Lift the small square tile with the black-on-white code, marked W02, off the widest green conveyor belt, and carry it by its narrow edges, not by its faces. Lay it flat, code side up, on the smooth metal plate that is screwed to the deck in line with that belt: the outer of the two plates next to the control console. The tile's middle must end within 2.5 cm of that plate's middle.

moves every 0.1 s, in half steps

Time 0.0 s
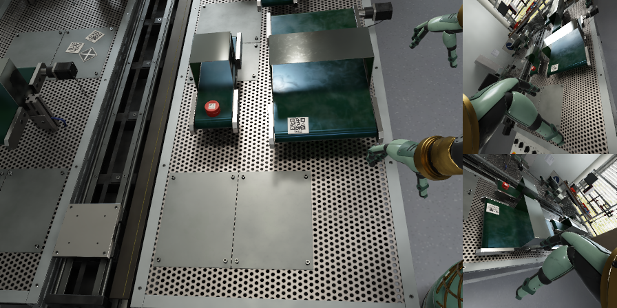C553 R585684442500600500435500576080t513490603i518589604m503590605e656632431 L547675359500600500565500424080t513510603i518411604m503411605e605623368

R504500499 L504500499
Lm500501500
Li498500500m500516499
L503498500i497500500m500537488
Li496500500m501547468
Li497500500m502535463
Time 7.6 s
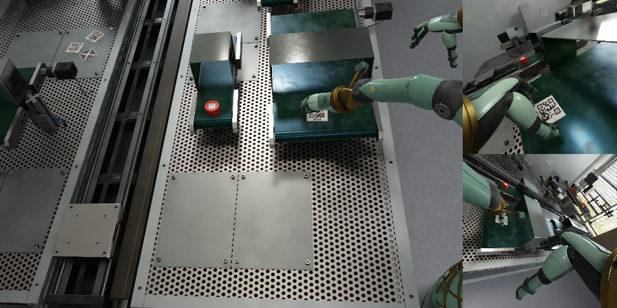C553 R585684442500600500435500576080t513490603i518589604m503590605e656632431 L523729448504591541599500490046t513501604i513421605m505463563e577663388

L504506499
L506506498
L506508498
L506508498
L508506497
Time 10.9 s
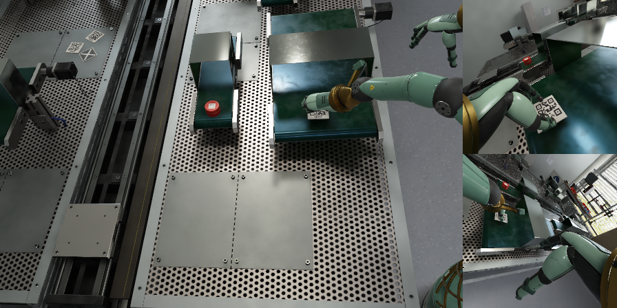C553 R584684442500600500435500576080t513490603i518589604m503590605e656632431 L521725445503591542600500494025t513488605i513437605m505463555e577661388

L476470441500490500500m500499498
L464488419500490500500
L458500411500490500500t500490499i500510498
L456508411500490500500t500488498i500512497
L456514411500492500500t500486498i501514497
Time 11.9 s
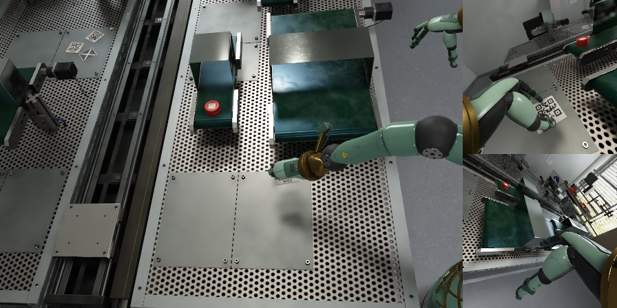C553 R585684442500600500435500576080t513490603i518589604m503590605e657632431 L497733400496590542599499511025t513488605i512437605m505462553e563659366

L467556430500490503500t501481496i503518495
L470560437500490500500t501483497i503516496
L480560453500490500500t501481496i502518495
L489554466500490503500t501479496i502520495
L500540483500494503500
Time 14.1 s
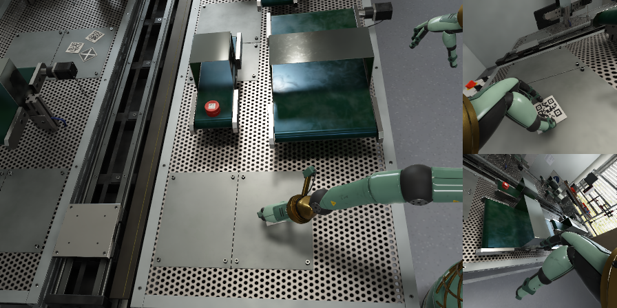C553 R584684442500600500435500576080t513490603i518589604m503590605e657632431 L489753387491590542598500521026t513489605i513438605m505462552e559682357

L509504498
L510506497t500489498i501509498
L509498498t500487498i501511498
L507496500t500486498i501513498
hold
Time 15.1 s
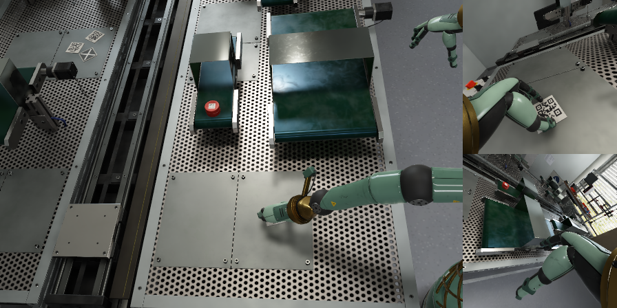C553 R584684442500600500435500576080t513490603i518589604m503590605e657632431 L489753386491590542598500521025t513488605i513438605m505462553e559682357

L510492500t500505501i500492501m500501505
L508490501t500512500i500484500m500501507
L510486500t500513499i500484499m500500505
L510478500m500500505
L510462500i500497500
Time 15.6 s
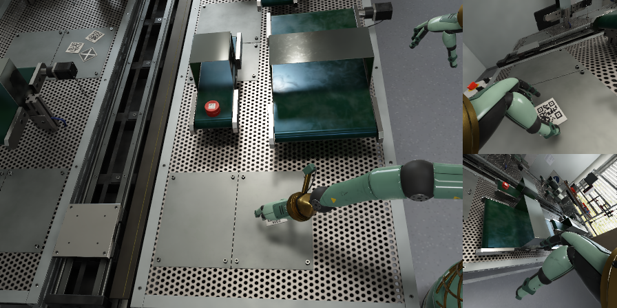C553 R584684442500600500435500576080t513490603i518589604m503590605e657632431 L489750387491590542598500521044t513500604i513421605m505463561e558679358

L516448498t500501500
L530432500
L543420498
L551426494
L550444493
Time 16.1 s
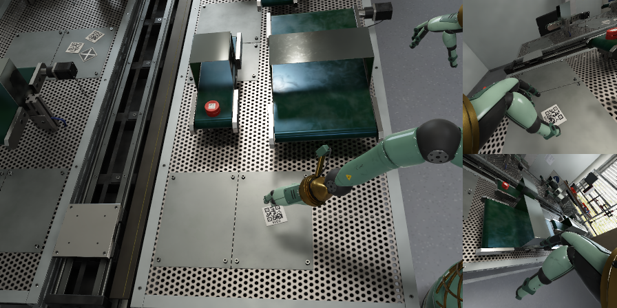C553 R585684442500600500435500576080t513490603i518589604m503590605e657632431 L497731386491590542598500521045t513500604i513421606m505463562e563656362

L532472496
L514492499
hold
L503502500500500500500
hold
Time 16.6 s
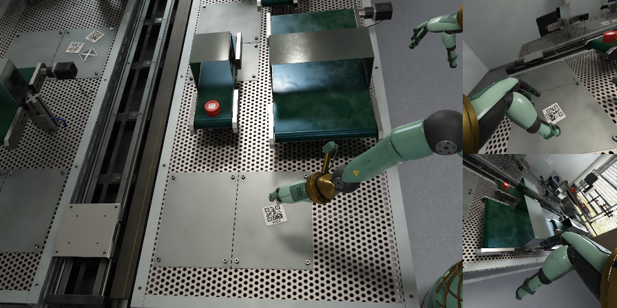C553 R584684442500600500435500576080t513490603i518589604m503590605e656632431 L499729385491590542598500521045t513500604i513421606m505463562e565652363

hold
hold
hold
hold
L502500499
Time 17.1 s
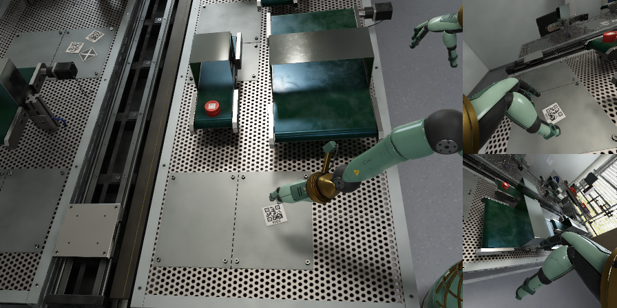C553 R585684442500600500435500576080t513490603i518589604m503590605e657632431 L499729385491590542598500521045t513500604i513421606m505463562e565652363

hold
L503500500
hold
hold
hold
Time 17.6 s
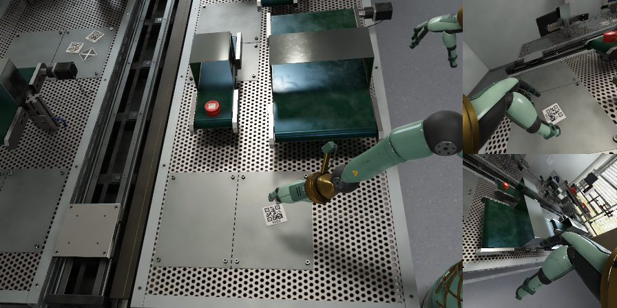C553 R584684442500600500435500576080t513490603i518589604m503590605e657632431 L499730385491590542598500521045t513500604i513421606m505463562e565652363

hold
hold
hold
hold
hold
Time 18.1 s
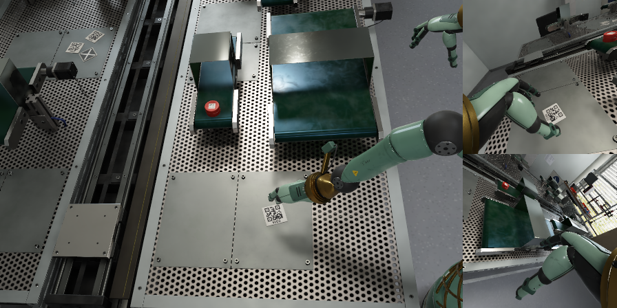C553 R584684442500600500435500576080t513490603i518589604m503590605e657632431 L499730385491590542598500521045t513500604i513421606m505463562e565652363

done
